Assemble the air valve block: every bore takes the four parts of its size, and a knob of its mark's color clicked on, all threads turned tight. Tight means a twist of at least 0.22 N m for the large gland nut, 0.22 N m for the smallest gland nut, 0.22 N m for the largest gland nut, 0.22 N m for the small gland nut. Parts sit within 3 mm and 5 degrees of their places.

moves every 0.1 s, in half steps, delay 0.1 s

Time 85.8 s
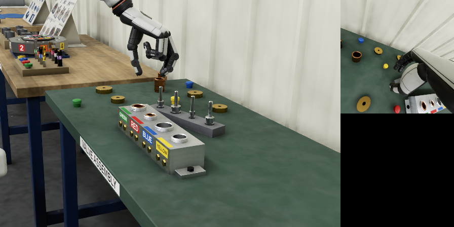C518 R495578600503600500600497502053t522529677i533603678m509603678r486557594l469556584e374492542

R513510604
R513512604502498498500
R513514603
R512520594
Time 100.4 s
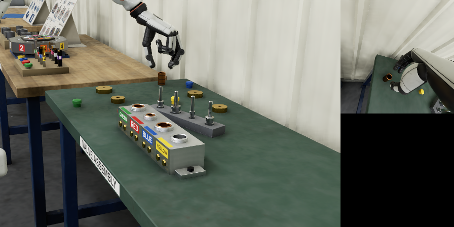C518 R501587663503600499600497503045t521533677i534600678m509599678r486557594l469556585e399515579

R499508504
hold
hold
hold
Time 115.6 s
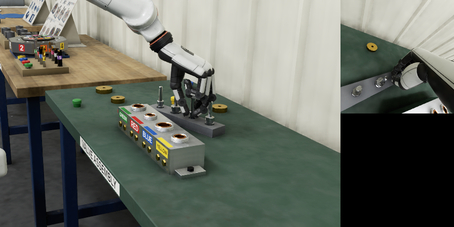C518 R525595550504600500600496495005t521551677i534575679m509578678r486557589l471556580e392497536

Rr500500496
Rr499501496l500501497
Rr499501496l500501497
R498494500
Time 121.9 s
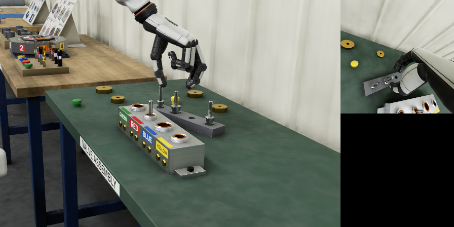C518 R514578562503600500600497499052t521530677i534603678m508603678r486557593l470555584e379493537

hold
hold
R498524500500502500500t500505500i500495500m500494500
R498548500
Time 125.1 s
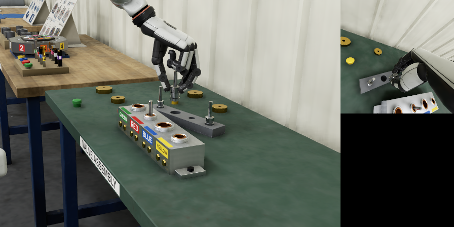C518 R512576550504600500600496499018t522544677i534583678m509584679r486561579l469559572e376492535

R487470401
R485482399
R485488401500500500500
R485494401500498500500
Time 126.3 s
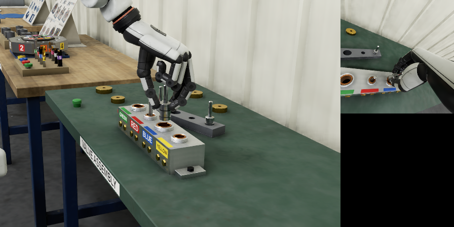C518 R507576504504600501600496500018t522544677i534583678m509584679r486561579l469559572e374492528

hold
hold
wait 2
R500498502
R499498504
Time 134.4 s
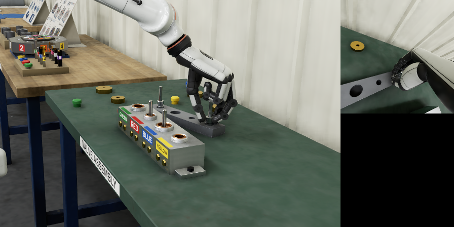C518 R536595539504600500600496499014t520547677i534582679m508584678r486558581l469559573e401501533

R496464501t503516496i498490497m500494498
R486454500t503518495m500493497r499502499
R474450501
R449454502t503517495i498489496
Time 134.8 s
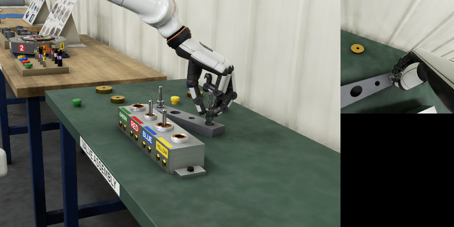C518 R533586539504600500600496499014t521548677i534583679m509584678r485561580l469559572e397499533

R427462503
R411466503
R403468502
R401474501500498502500
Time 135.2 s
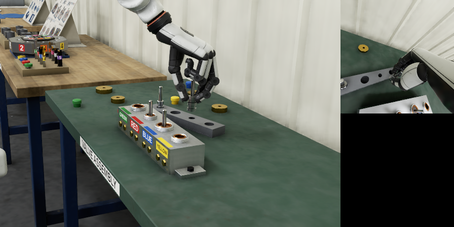C518 R518579539505600500600495498014t521548677i535582679m509583678r485561580l469559572e379493533

R403478502
R409486502
R417490503499498504500
R435496502
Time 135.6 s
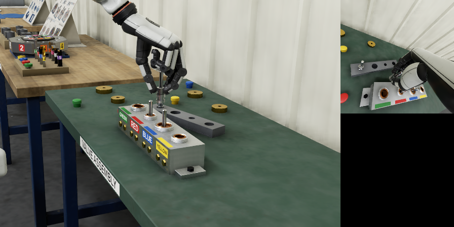C518 R496575539505600500600495500014t521548677i535582679m509583678r485561580l469559572e359490533

R451502502
R467508502
R482508502
R494506499
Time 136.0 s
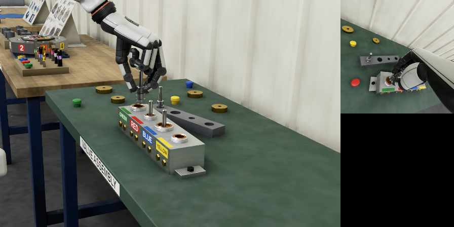C518 R489576539505600500600495500014t521548677i535582679m509583678r485561580l469559572e352491533

R498502500
hold
hold
hold
hold
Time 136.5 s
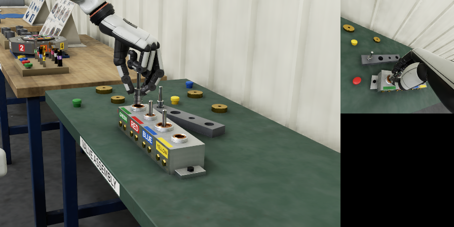C518 R488577539504600500600496500014t521548677i535582679m509583678r485561580l469559572e352491533

hold
hold
R500500500
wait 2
R500498500
Rt504517495
hold
R500500500
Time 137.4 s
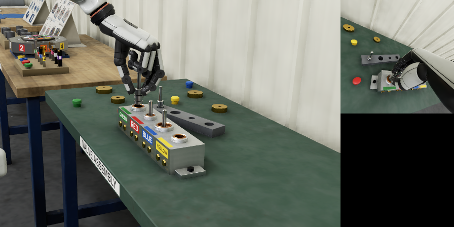C518 R489577539504600500600496500014t521548677i535582679m509583678r485561580l469559572e353491533

R500504500
R498508500
R498508500
R500508500
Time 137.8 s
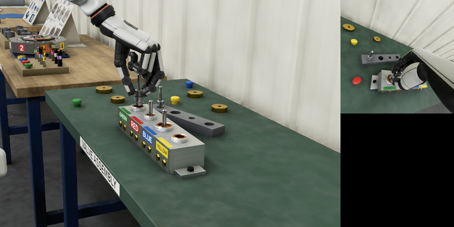C518 R488579539504600500600496500014t521548677i535582679m509583678r485561580l469559572e353491533

R500510500
R498510500
R498510500
R500510500
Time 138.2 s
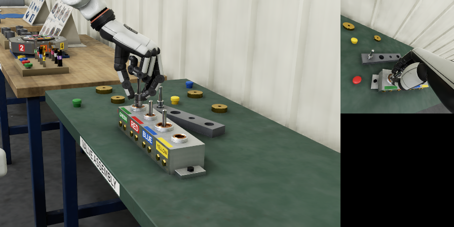C518 R489581539504600500600496500014t521548677i535582679m509583678r485561580l469559572e354491533

R500510500
R498508502
R498508500
R500508500
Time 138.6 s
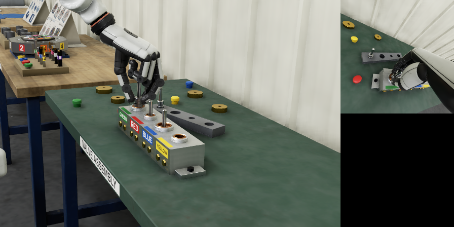C518 R488584539504600500600496500014t521548677i535582679m509583678r485561580l469559572e354491533

R500506500
hold
hold
hold
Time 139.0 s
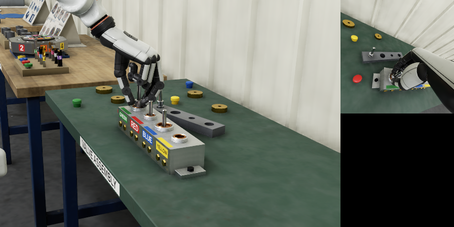C518 R489585539504600500600496500014t521548677i535582679m509583678r485561580l469559572e355491533

R500498500500498498500t502510497i498494498m500497498
R500498500500496498500t500501500i500499500m500499500
R498498500500498500500t500499500i500501500m500501500
Rt500499500i500502500m500502500
R500494502t500499500i500502500m500502500
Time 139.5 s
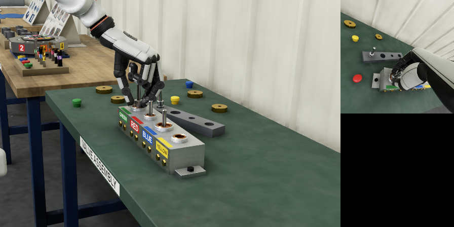C518 R489585539504600500600496501018t521545677i535584679m509585678r485561580l469559572e354491533

R501490506t500498500i500504500m500503500r500499501l500499501
R506482517t500493499i499509499m500508500r501496504l501497504
R514476532t501488499i499513499m500513500r501496506l500498504
R522474551t501491499r500499508l501498507
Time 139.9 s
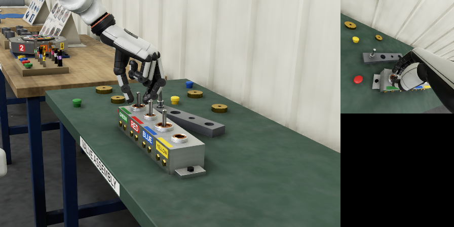C518 R490582542504600500600496501029t521541677i534591678m509591678r486558583l469557575e355490533

R528476568t500495500r500500506l501499506
R532478579r500499504l501500504
R534482581r500500503l500500502
R532490577r500500503l500500503
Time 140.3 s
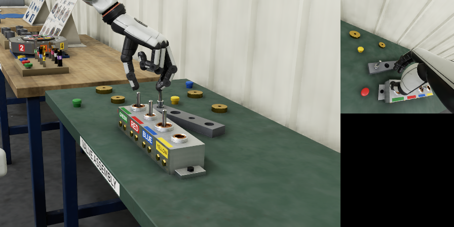C518 R496577557504600500600496501044t521534677i534599678m509599678r486557590l470556582e363490533

R528496568
R521502555r500500502
R515506540502498498500
R509510523
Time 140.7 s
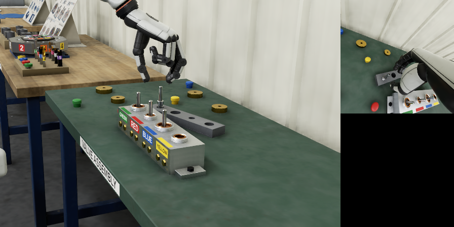C518 R502577572504600500600496502044t521534677i534599678m509599678r486557593l469556584e370491536

R505508511
R501504504
R500502500
hold
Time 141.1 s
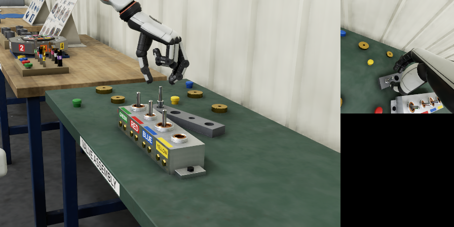C518 R503578573504600500600496502044t521534677i534599678m509599678r486557594l469556584e371491537

R498500500
hold
hold
R498522500t500503500i500497500m500497500
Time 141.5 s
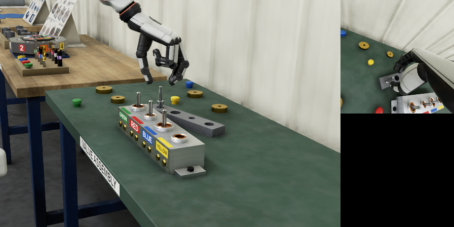C518 R503579574504600501600496502044t521534677i534599678m509599678r486557594l469556584e371491537

R498546500t500505500i500495500m500495500
R498562500t500505500i500495500m500495500
R498562498t500504500i500495500m500495500
R498550498t500504500i500495500m500495500
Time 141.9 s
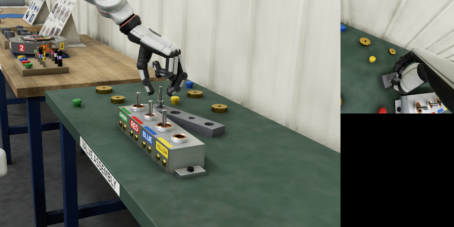C518 R502591573504600500600496502033t521539677i534593678m509593678r486557594l469556584e375492538

R498530500t500504500i500495500m500495500
R498514500t500504500i500495500m500495500
R498502500t500504500i500495500m500495500
Rt500504500i500494500m500495500
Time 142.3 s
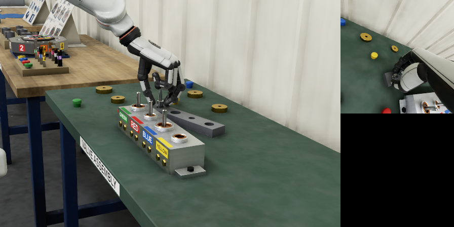C518 R502595574504600501600496502021t522544677i534586678m509586678r486557594l469556584e376492538

Rt500504500i500494500m500495500
Rt500504500i499494500m500495500
Rt500504500i499494500m500494500
Rt500502499i499498499m500498499
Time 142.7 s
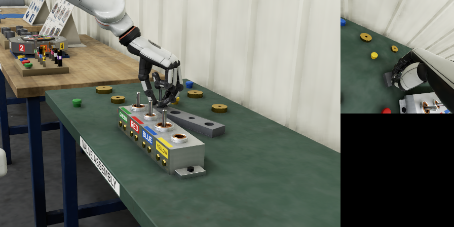C518 R502595574504600501600496502012t522547677i534580679m509581679r486557594l469556584e376492538

Rt500508497i499497498m500497497r500500498l501500498
Rt501515495i499495497m499495496r500500496l501501496
Rt501516495i499493497m499494497r500500496
Rt501514496i499493498r500500496l501501496
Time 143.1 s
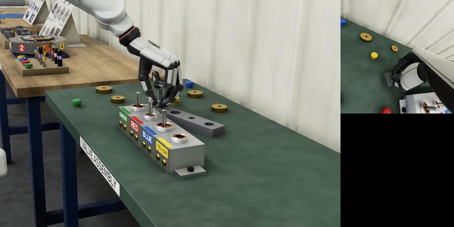C518 R502595574504600501600496502010t522549676i534579677m508581677r486557589l470557581e376492538

Rm500493497r500500496l501501497
Rr500500496l500501497
Rr499501496l500500497
Rr499501496l500501497
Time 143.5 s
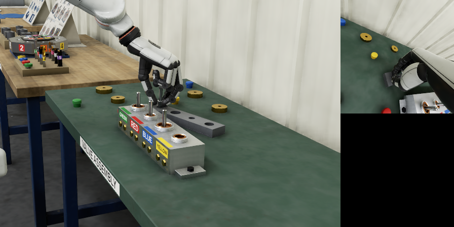C518 R502595574504600501600496502009t522549676i534579678m509581677r486557585l470558577e376492538

hold
Rr500501497l500501497
R498496498
Rr500502498
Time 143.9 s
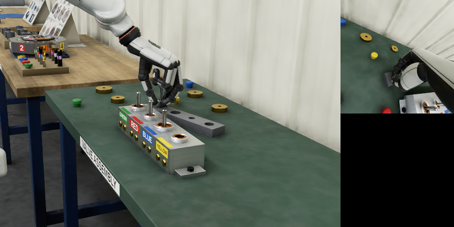C518 R502595573504600501600496502009t522549676i534579678m509581677r486558581l469559573e376492538

hold
hold
R498492500r499502499
R498484500
R498468500
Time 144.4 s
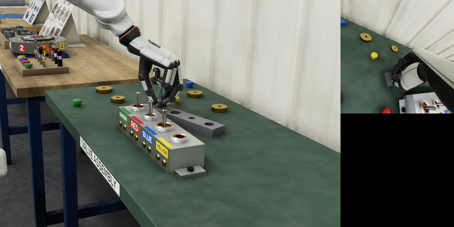C518 R502594573504600501600496502009t522549676i534579678m509581677r486560580l469559573e375492538

R501452496
R502438482
R503430462
R506432436
